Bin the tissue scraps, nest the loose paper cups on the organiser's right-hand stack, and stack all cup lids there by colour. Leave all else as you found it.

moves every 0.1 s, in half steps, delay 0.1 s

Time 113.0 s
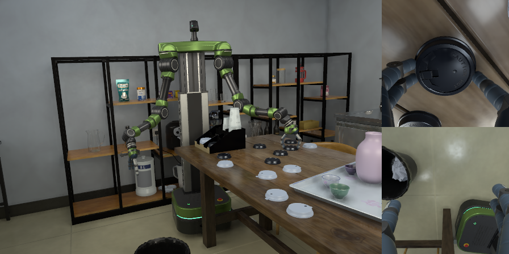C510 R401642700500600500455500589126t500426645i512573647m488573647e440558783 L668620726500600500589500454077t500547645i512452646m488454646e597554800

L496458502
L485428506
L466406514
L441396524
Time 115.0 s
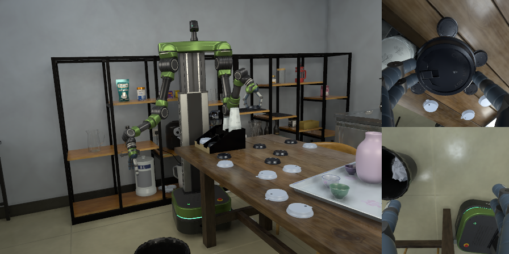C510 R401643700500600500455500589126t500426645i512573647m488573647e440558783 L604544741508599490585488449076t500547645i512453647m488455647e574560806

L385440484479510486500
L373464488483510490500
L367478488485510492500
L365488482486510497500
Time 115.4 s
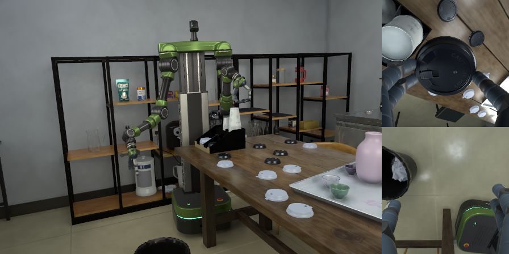C510 R401643700500600500455500589126t500426645i512573647m488573647e440558783 L586536738515597480581476447076t500547645i512453647m488455647e568560804

L368496476490510499500
L374516472495510506500
L382544475501508510500
L397572485506504515500
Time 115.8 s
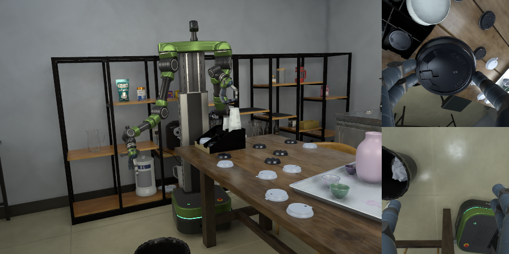C510 R401643700500600500455500589126t500426645i512573647m488573647e440558783 L564537734514596474578473443076t500547645i512453647m488455647e559559804

L416596499510502517500
L430612511514498518500
L442620518516496516500
L447624523519494514500
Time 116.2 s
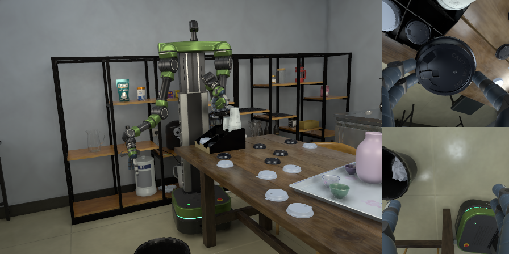C510 R401643700500600500455500589126t500426645i512573647m488573647e440558783 L549553733506598480580483442076t500547645i512453647m488455647e558561810

L451626525521492512500
L457626526521488508500
L465624528521486506500
L473618527518488504500
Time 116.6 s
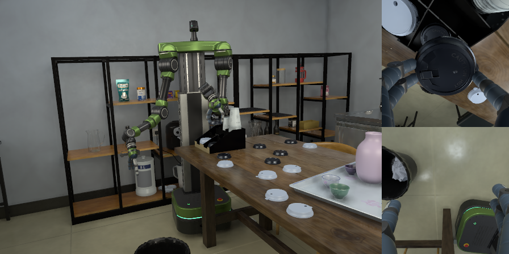C510 R401643700500600500455500589126t500426645i512573647m488573647e440558783 L540577738501600494584496446076t500547645i512453647m488455647e560563818

L482606520512492501500
L489590513506496501500
L495576508
L500562504
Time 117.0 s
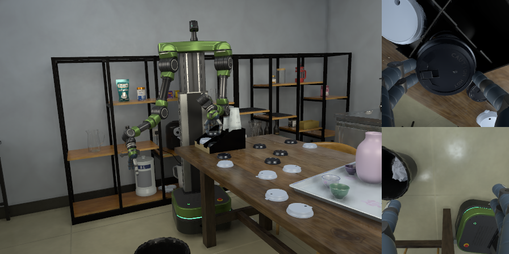C510 R401643700500600500455500589126t500426645i512573647m488573647e440558783 L537592740501600500586499449076t500547645i512453647m488455647e561564821

L502554502
L504548502
L506542505
L508536505
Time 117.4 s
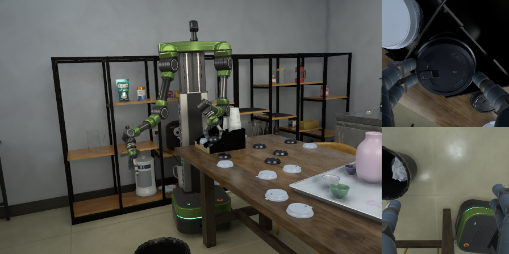C510 R401643700500600500455500589126t500426645i512573647m488573647e440558783 L537602741500600500586500449076t500547645i512453647m488455647e563564823

L506532505
L506530505
L504526504
L504518502
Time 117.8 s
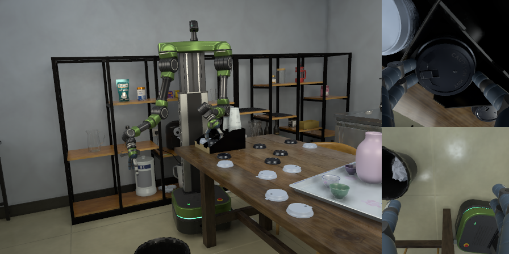C510 R401643700500600500455500589126t500426645i512573647m488573647e440558783 L538608741500600500586500449076t500547645i512453647m488455647e564564825

L502510502
hold
hold
hold
